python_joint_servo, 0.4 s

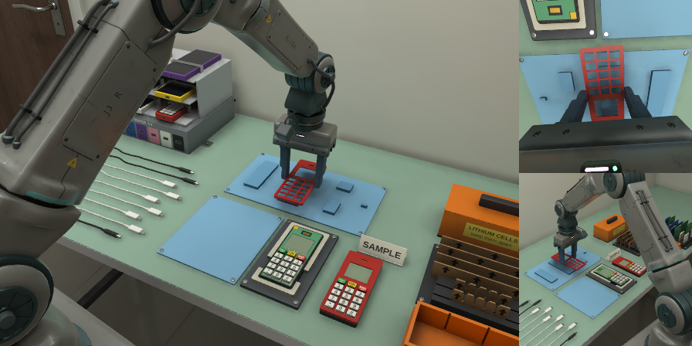R joints 9 42 4 89 -3 50 -14, 628 -62 51, 0 0 -100, -17 98 1, 59. Torso joints 482. Base. Camera -50 -434 588, 67 47 -57, 58 -82 0
arm.servo_j([0.160, 0.727, 0.073, 1.546, -0.057, 0.875, -0.243])
arm.gripper.move(0.059)
torso.move(0.482)
base.move(0.000, 0.000, 0.000)

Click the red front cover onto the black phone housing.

arm.servo_j([0.286, 0.545, 0.066, 1.896, -0.046, 0.706, -0.342])
arm.gripper.move(0.056)
